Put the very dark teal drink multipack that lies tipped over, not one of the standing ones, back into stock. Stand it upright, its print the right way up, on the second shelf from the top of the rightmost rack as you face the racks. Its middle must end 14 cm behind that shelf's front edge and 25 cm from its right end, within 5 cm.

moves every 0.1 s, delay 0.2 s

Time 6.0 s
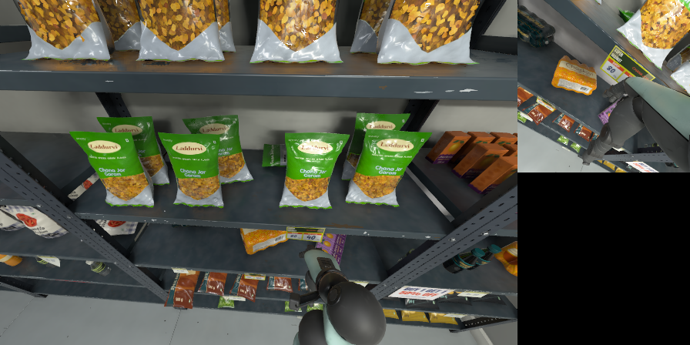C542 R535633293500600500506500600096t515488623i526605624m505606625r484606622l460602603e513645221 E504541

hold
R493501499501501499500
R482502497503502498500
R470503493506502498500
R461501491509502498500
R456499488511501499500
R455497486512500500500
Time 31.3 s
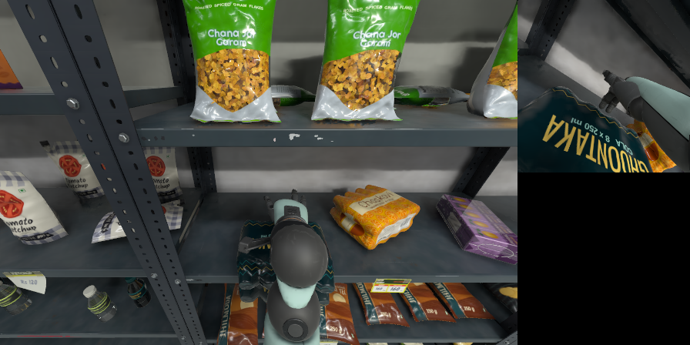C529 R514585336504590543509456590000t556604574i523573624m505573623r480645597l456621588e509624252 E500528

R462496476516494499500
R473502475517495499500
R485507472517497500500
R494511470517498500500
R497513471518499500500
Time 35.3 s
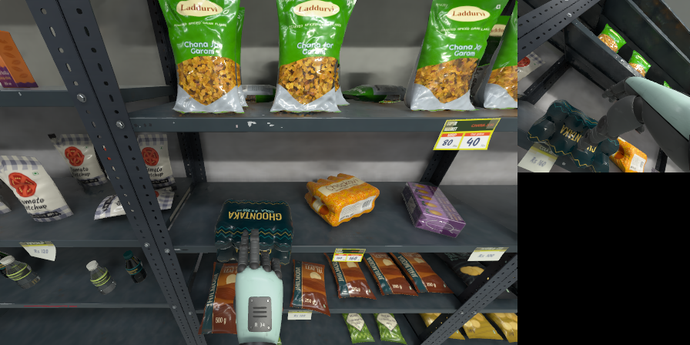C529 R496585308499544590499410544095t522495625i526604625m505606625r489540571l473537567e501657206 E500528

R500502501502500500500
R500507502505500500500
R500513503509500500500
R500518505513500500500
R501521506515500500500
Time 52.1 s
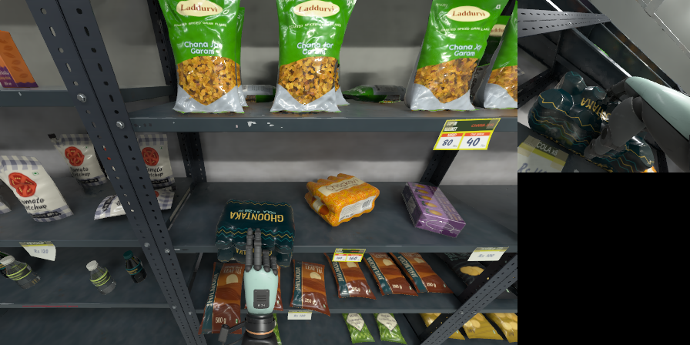C529 R497600329500500600500400500095t514493624i526604625m505602626r489540564l473538557e502658201 E500528

Ri499484504r500500497l500500498
Ri499482504r500500497l500500498
hold
R500501500i499482504r500501497l500501498
R500503500502500500500
R500505499504500500500
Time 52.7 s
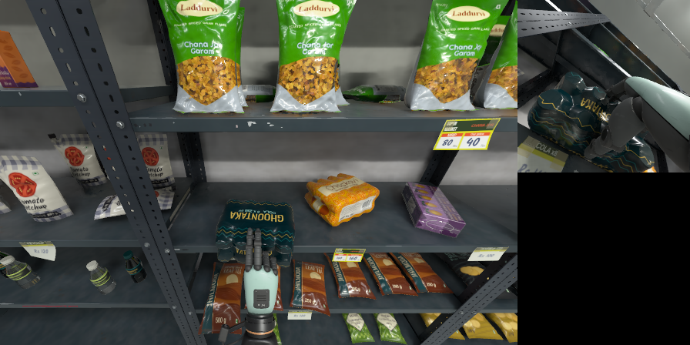C529 R497600329500500600500400500096t514493624i526605625m505601626r489540559l473538554e502658201 E500528

R500507498506500500500t503541500i499482504m500483500r500501499l500501499
R500509497508500499500
R500509497509500499500
R500510497511500500500i499482504r500501499l500501499
R500510497512500500500
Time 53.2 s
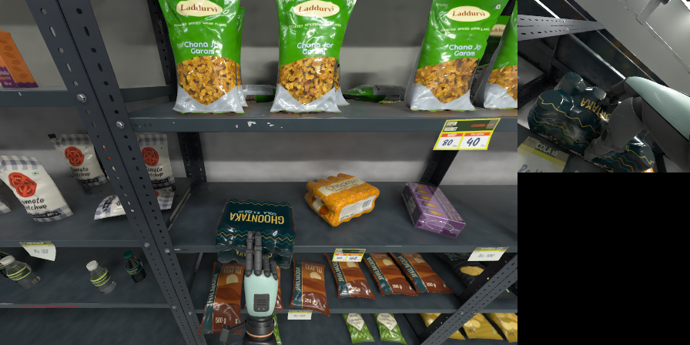C529 R497601328500491600500400491096t514493624i526605624m505601626r488542556l472539552e502659201 E500528

R500511497513500499500
R500511497514500499500
R500511497514500500500
R500511497515500500500
R500512497515501499500
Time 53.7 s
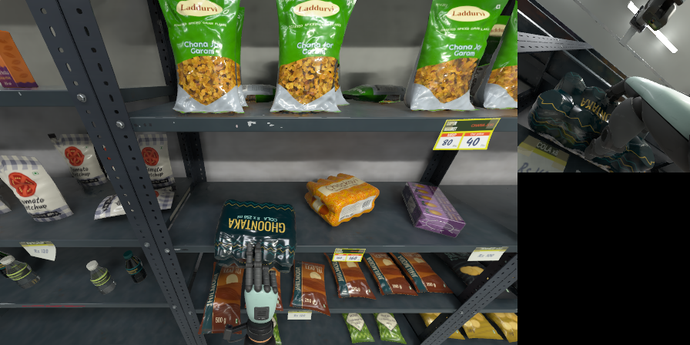C529 R497604325499470595500405470096t514493624i526605624m505601626r488543555l472540551e502657205 E500528

R500512498515501499500
R500512499515500500500
R500511501514500500500
R500508502512500499500
R500505503510500499500
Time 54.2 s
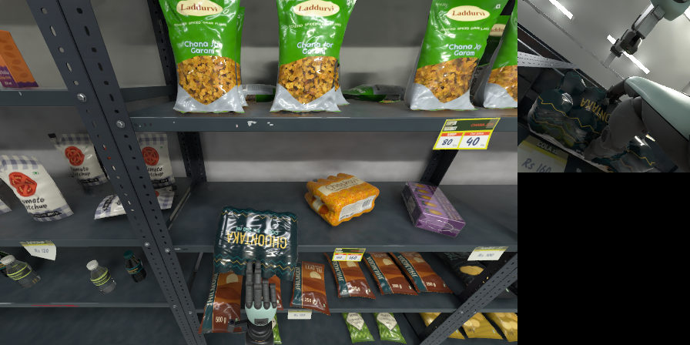C529 R497611321500441580501420441096t514492624i526605625m505601626r488543555l472540551e501653216 E500528

R501502503507500500500
hold
hold
Rt504543500i499484503m500485500
hold
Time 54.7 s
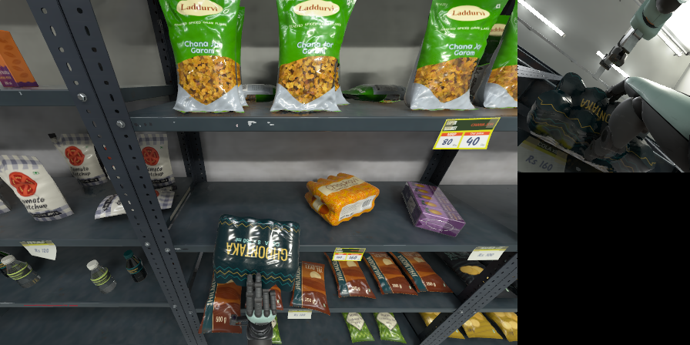C529 R497615320500429570501430429096t514491623i526604625m505600626r488543555l472540551e502647227 E500528

R500495506502501500500
R500495505504501500500
R500495504505500500500
R500494502506500499500
R500493500508500499500
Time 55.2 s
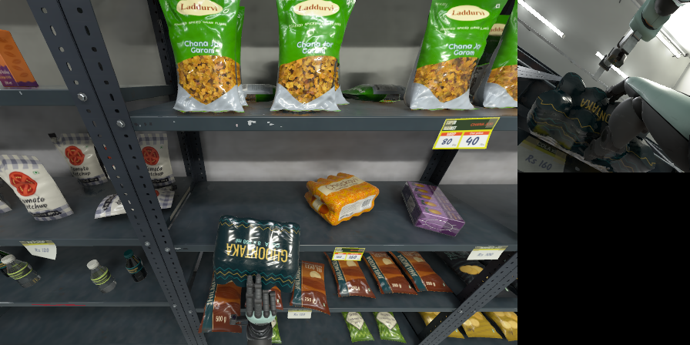C529 R497616320500427569501431427096t514491623i526604625m505600626r488543555l472540551e502646228 E500528

R499492498509500500500t502543501i499483504m500484500
R500489497510500500500
R500486498509500500500
R500483499507500499500
R500481497507500499500
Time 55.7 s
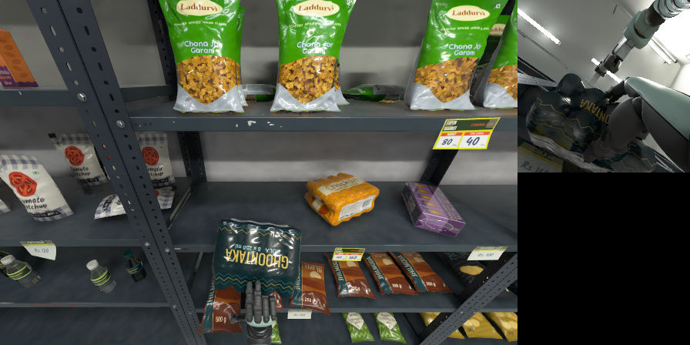C529 R497616317500421562501438421095t514490623i525601626m505598626r488543555l472540551e502643233 E500528

R500479495509500500500
R500476493509500500500
R500473492509500499500
R501471490509500499500
R500469489508500500500
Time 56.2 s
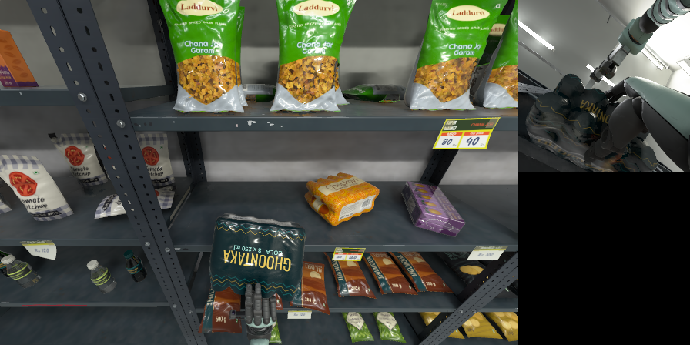C529 R497609313500416555501445416095t513489623i525600626m505598626r488543555l472540551e502645231 E500528

R500464487507500500500
R500461486
R501450486
R501449485
R501452483
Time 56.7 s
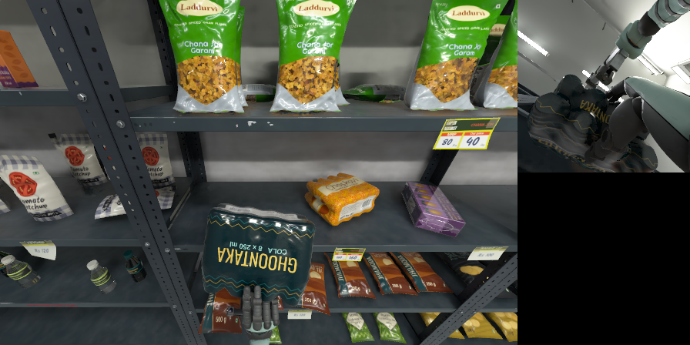C529 R497594305500413549501451413095t513489623i525600626m505598626r488543555l472540551e502649224 E500528

R500458484
R501460484
R501464487504500499500
R500470489
R500476491
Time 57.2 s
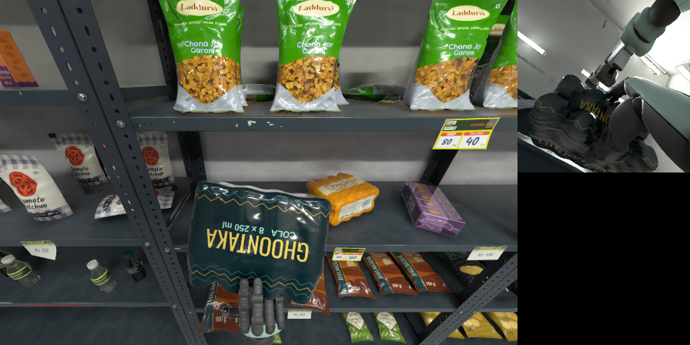C529 R498572296501413549501451413095t512489623i525600626m505598626r488543555l472540551e501652217 E500528

R500480493
R500485496
R500489500
hold
hold
